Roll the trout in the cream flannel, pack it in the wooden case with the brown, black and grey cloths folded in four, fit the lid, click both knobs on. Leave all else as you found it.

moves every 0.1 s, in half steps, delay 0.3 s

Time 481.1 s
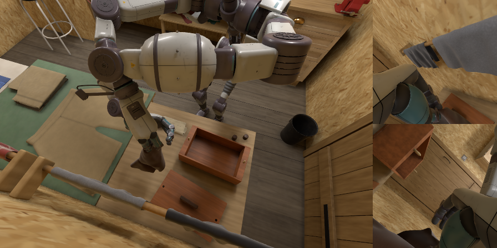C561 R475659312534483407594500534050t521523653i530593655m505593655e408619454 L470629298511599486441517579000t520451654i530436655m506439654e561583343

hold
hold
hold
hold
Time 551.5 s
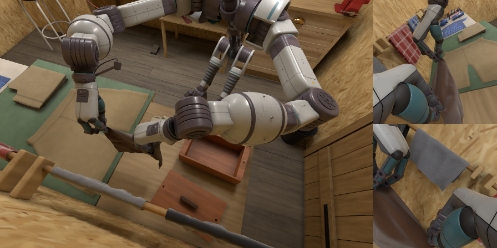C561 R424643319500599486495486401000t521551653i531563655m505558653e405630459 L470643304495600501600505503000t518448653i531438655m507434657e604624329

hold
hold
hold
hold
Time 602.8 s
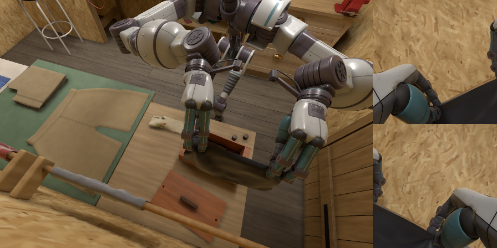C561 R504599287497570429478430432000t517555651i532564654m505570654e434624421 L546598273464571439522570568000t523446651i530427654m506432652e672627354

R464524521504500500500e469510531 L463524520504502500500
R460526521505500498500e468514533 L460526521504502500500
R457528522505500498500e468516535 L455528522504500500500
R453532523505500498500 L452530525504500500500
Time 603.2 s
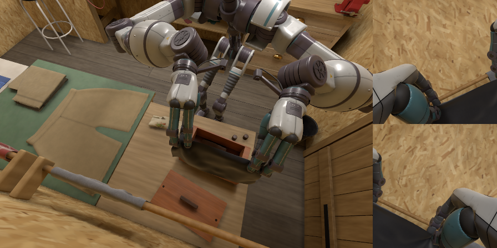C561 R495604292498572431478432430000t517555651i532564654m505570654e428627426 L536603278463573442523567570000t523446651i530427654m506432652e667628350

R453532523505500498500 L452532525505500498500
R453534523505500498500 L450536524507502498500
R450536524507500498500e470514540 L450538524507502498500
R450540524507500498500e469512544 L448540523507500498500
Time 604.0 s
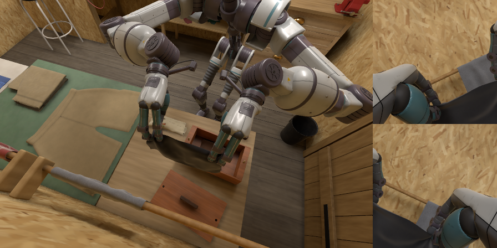C561 R475619302499577436476438425000t517555651i532563654m505570654e415635443 L516618288464578449524561575000t522446651i530427654m506432652e651635341

R442548523508500497500 L442550523507500498500e445518481
R440548522508500497500 L442550523507500498500
R442552523508500497500 L442552523506500496500
R442552523505500498500 L445554522506500496500
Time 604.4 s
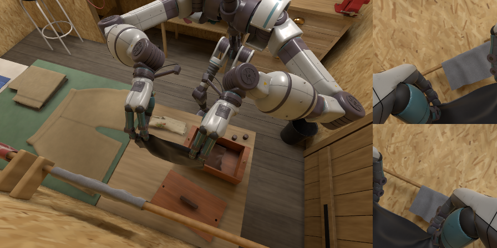C561 R463629307501580440475442422000t517555650i532563654m505570654e409639453 L503628293465580452525557578000t522446651i530427654m506432652e639639336

R445554522505500498500e480514548 L445554520507500498500
R448554519507500498500e484510541 L448554519507500498500e452522491
R451554518507500498500e488514536 L452556518505500498500e457520495
R458556516507500498500e490518533 L458554516505500498500e463520497
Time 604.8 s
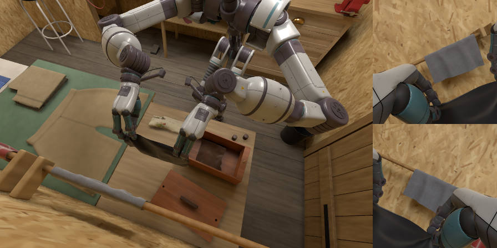C561 R449642313502583445474447419000t517555650i532563654m505570654e404643463 L489642298466584457526552581000t522446651i530427654m506432652e627645334

R463556514508500497500e491516529 L463556514507500498500
R466556511e495518524 L468556511507500498500
R471554508505500498500e496516522 L472556511
R476554508e497518518 L478556509503500499500
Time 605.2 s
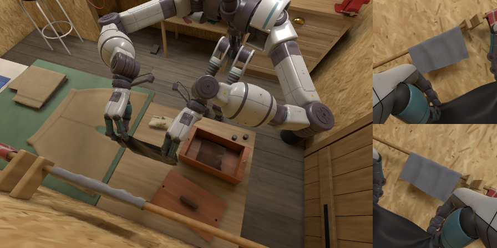C561 R440655316504586449473452417000t517555650i532563654m505570654e402646470 L480654302468586461527548584000t522446651i530427654m506432652e618649333

R478556507504500500500e498520516 L480556507504500500500
R481556506e501522515 L481554506
R483554504503500499500e501520513 L483554504503500499500
R485554505e502520511 L485554505503500499500
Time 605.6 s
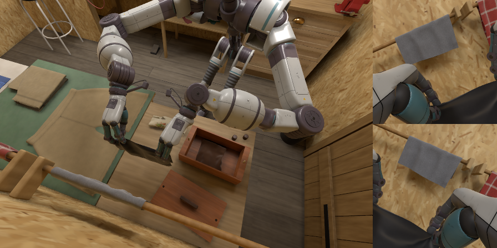C561 R435666317504587452473454415000t517555650i532563654m505570654e402650475 L476665303468587463527545585000t522446651i530427654m506432652e614655333

R487552506503500499500 L488552504503500499500
R488548504 L490548503
R490546503503500499500 L492546503503500499500
R493542502 L494542504
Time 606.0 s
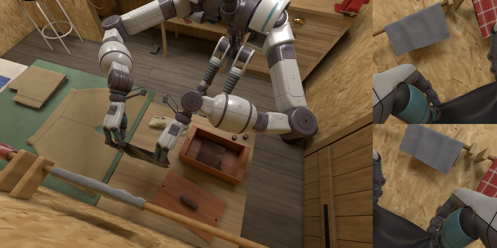C561 R431679319505588453473456414000t517555650i532563654m505570654e402655477 L472678304469589465528543586000t522446651i530427654m506432652e611660334

R496538500 L495538502502500501500
R497522501 L497524501
hold
hold
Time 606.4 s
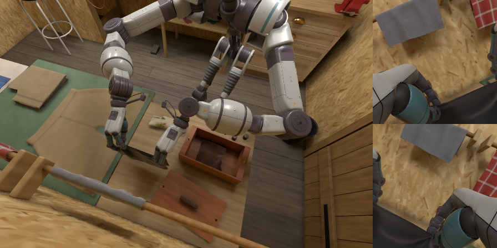C561 R430688319506589454472457414000t517555650i532563654m505570654e403659478 L470687305469589467528542586000t522446651i530427654m506432652e610665336

hold
hold
hold
hold
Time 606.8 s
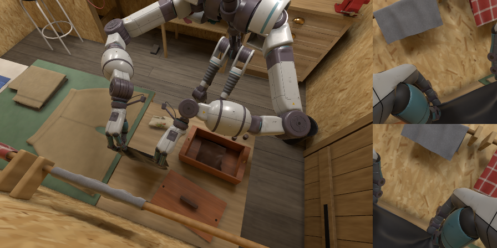C561 R430688319506589454472457414000t517555650i532563654m505570654e403660479 L471687305469589466528542586000t522446651i530427654m506432652e610666336

R500500500
hold
hold
hold
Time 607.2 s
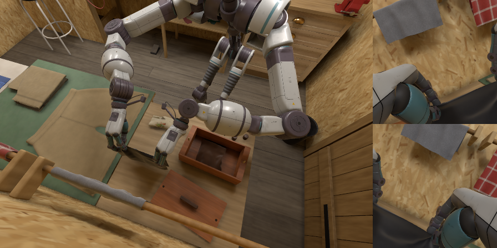C561 R430688319506589454472457414000t517555650i532563654m505570654e403660479 L471687305469589466528542586000t522446651i530427654m506432652e610666336

hold
hold
hold
hold
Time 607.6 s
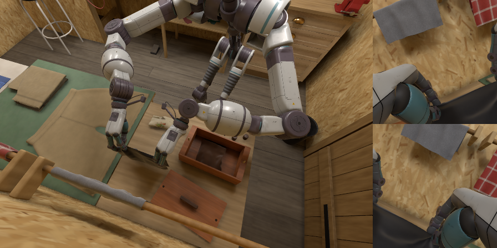C561 R430688319506589454472457414000t517555650i532563654m505570654e403660479 L471687305469589466528542586000t522446651i530427654m506432652e610666336

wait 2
R492500486 L492500486
R485500471e503488475 L487500472e489492496
R483502466 L485502466e487490495
R484502468 L485504466e488494498
R486502475 L487502472
R488502481 L489502479
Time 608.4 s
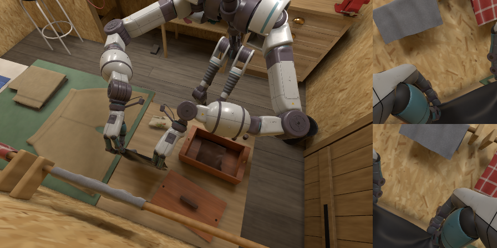C561 R427688314506589454472457414000t517555650i532563654m505570654e404658474 L468687300469589467528542586000t522446651i530427654m506432652e608665336

R490504486 L492504486
R495508492 L497508492
R501518503 L501516503
R506526513 L505526515
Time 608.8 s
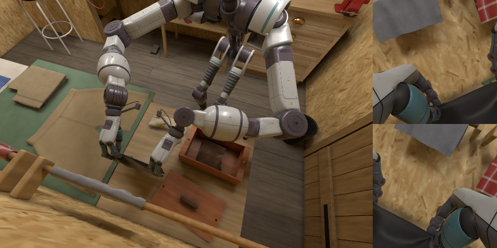C561 R425689310506589454472458414000t517555650i532563654m505570654e405658471 L466688295469589467528542587000t522446651i530427654m506432652e606664335

R507532522 L509532522
R510534525 L510534525
R511532528 L511532528e511512504
R510532530 L511530528e509508504
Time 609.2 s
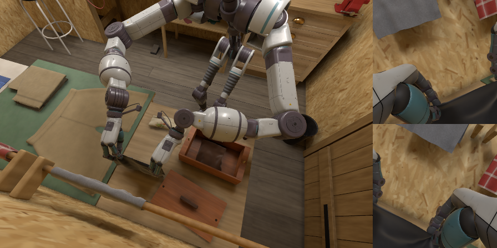C561 R426694312506589454472457414000t517555650i532563654m505570654e405661473 L467693298469589467528542586000t522446651i530427654m506432652e607668337

R512528530 L512528530
R511526532502500501500 L513526533
R513524533 L513524533
R515522534e496508528 L513522533501500498500
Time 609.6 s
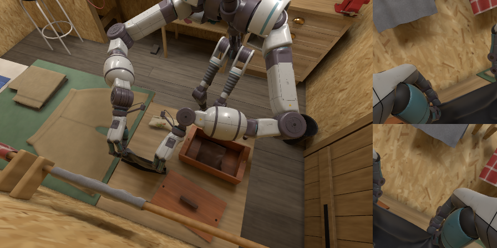C561 R428701318506589454472457414000t517555650i532563654m505570654e405666479 L469700304469589466528542586000t522446651i530427654m506432652e610671338

R513522535 L514522535
R513522535503500499500 L514518535503500499500
R514520535 L514518535e509506504
R514516535 L515516534e509504504
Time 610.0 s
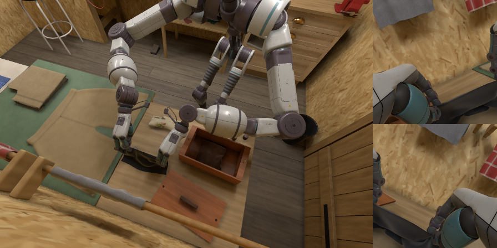C561 R431707327505589455472458414000t517555650i532564654m505570654e404669485 L472705313469589467528542586000t522446651i530427654m506432652e612674340

R514516535 L513516535e507508505
R513514533 L513514535
R513514533503500499500 L513514535503500499500
R513512533 L513512535
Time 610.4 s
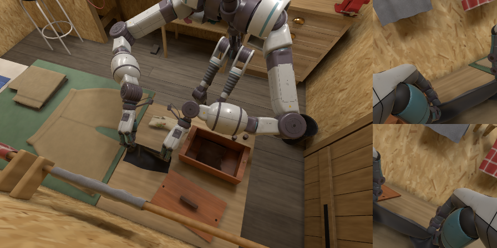C561 R435710334505589455472458413000t517555650i532563654m505570654e404671492 L475709320470589467528541587000t522446651i530428654m506432652e614676341

R511510532 L511510532
R512510530503500499500 L510508530
R509508527 L510508530503500499500e502502501
R511508528e496496522 L509508527
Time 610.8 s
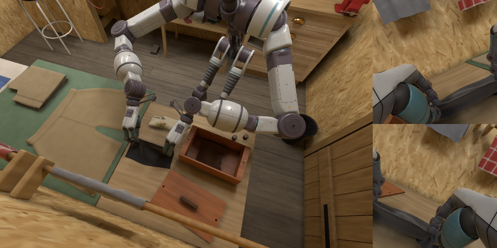C561 R437712341506590456472459413000t517555650i532563654m505570654e404673498 L478711327470590468528540587000t522446651i530428654m506432652e616679342

R510508525 L508506524
R508506524 L509506522
R509506522 L509506522
R508502518503500499500 L507504520
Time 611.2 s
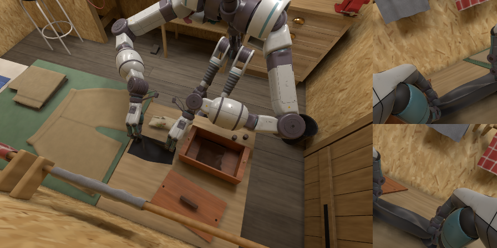C561 R439714347506590457472460413000t517555650i532563654m505570654e403673503 L480713333470590469528539588000t522446651i530428654m506432652e616680343

R505502510
hold
L500500500
R498502499
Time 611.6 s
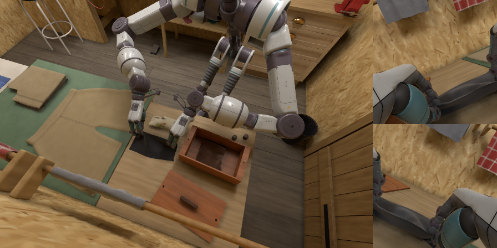C561 R441715351506590458471461412000t517555650i532563654m505570654e403673506 L481714337470590469528539588000t522446651i530428654m506432652e617681344

hold
hold
hold
R498486499 L499488497
R499472497497500501500 L498474495
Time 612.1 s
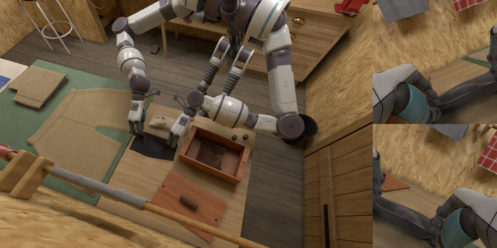C561 R440715350506590458471461412000t517555650i532563654m505570654e403673506 L481714337470590469528539588000t522446651i530428654m506432652e617681344

R498466493 L497466492e495482490
R497466490 L497464492498500499500e493480489
R495462490498500499500 L495464490497500501500e495482492
R494462487 L494464487e495484492
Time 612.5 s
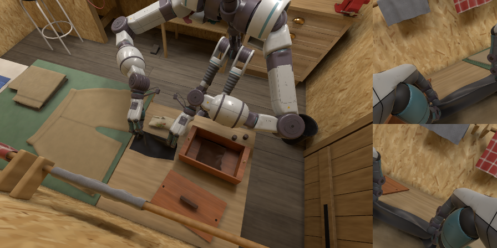C561 R440709349506590457472460413000t517555650i532563654m505570654e403672505 L481708335470590469528539587000t522446651i530428654m506432652e616679343

R493462485497500501500 L495462485e495484492
R494462483 L494462483497500501500e493484491
R492464482497500501500 L493464480e495484492
R491464479 L491466478498500499500e495484492
